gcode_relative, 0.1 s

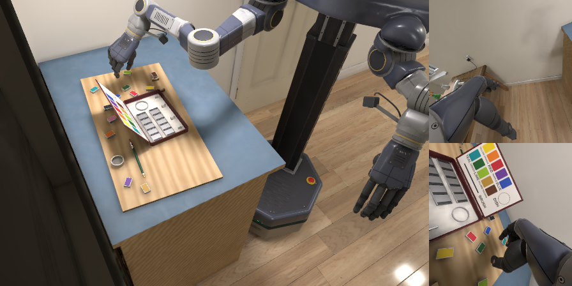R 392 -590 93, -1 -25 -97, 100 -2 0, 25, tips 15 19 124, 15 75 125, 6 44 74, -10 40 66, -22 39 60. L 538 281 247, 0 0 -100, -100 0 0, 96, tips 15 12 123, 21 -106 124, 4 -106 125, -13 -107 122, -28 -104 102. Base. Camera 1093 145 877, -58 -28 -76, -51 86 8

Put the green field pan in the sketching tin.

T1 G91 G1 X0.6 Y0.9 Z-10.0 A0.2 B0.1 C-2.4 S25.8
T2 G91 G1 X0.0 Y-0.3 Z0.1
